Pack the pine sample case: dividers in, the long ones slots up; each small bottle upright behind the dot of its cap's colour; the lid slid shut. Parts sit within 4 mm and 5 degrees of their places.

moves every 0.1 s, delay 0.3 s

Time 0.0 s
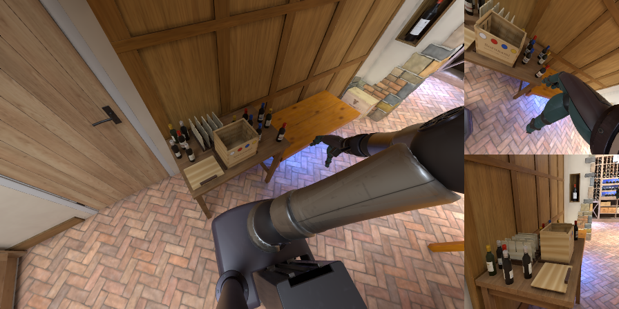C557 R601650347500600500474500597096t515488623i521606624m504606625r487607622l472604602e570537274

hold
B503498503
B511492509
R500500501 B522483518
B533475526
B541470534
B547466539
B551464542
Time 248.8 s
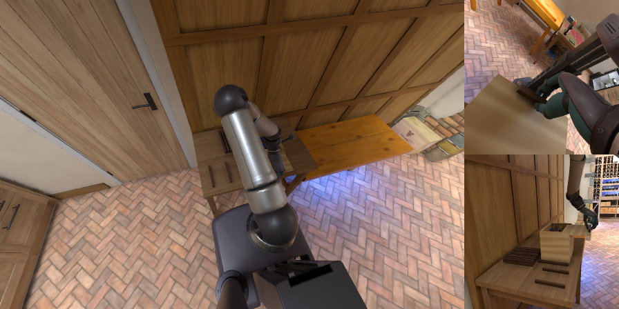C557 R561694348500600500527500404010t515534624i524559625m506559625r489543556l478542551e502576342

R487499546
R488499541
R490499536
R493499527
R495499519
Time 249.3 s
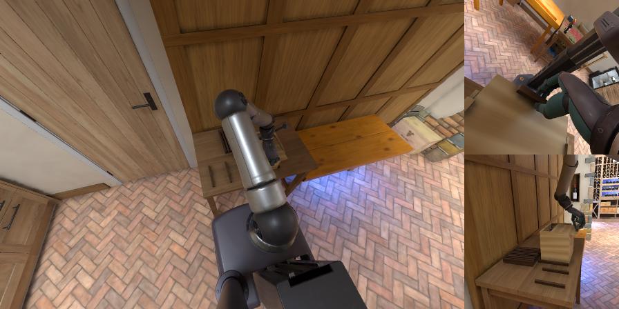C557 R556693366500600500526500404010t515534624i524559625m506559625r489543556l478542551e502581344

R497499513
R498499510
R499499507
hold
Rt502526489i497485494m499485492
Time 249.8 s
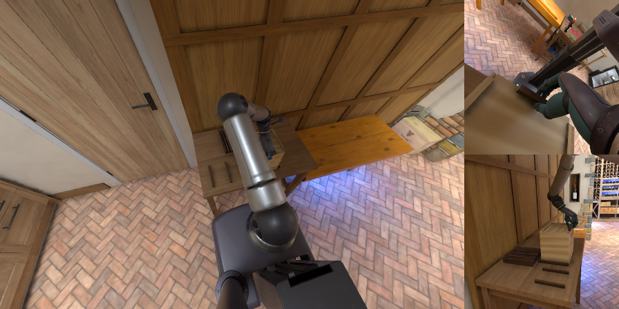C557 R553693376500600500526500404010t515534624i524559625m506560625r489543556l478542551e503586347

hold
Rt503527489i497484494m499483492
hold
R500499502t502521492i498487496m498486494
Rt500507498i499495499m499495498
R501499501t500499500i500501500m499501500
Rt500496500i500503500m500503500
R501496500t500494499i500504499m500504499
R501487499t500486500i500511499m500510499r500498503l500500503
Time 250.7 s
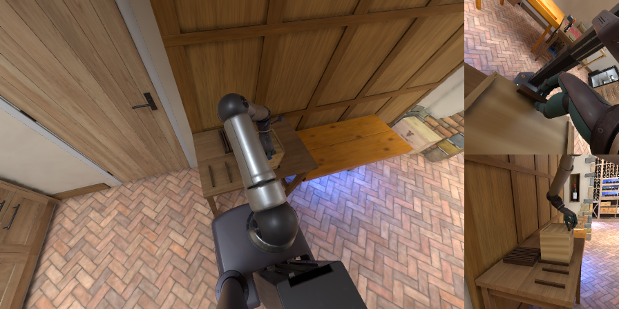C557 R553693377500600499526499403011t515536624i524562626m507562626r489543556l478542551e504587348

R500476498t500489500i499511498m499511498r501497504l500499503
R500463498i499506500m499506500r500498506l501498506
R500453498i499500500m499500500
R501444499l500500503
R501440498i500498500m500498500r500500502l500500502
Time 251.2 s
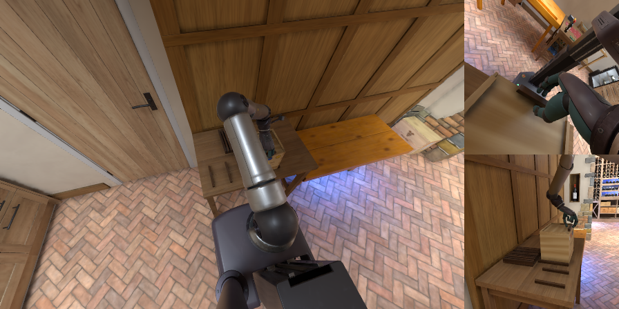C557 R553690377500600500527500404034t515524624i524573625m507573625r490541559l478541553e503584346

R501442498r500500502
R501449498
R501465498r500500502l501500501
R501480499
hold
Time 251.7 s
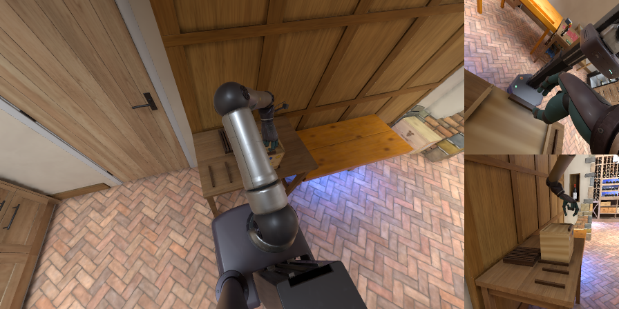C557 R553670377500600500527500404036t515522624i523573625m506573625r490540564l478540558e503572339

hold
hold
hold
hold
hold
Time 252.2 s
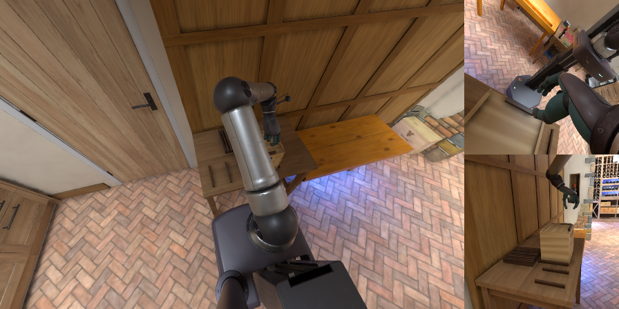C557 R553661377500600500527500404036t515522624i524572625m506572625r490540566l479540559e503567337

hold
hold
hold
hold
hold
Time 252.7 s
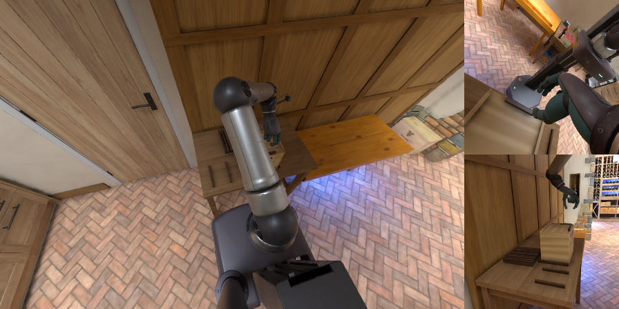C557 R553661377500600500527500404036t515522624i523572625m506572625r490540566l479540559e503567336

hold
hold
hold
hold
hold
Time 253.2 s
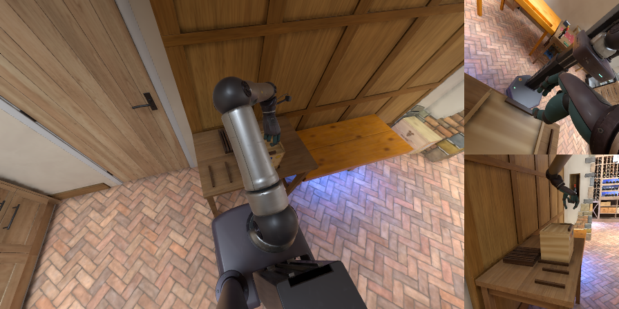C557 R553661377500600500527500404036t515522624i523572625m506572625r490540566l479540559e503567337

done
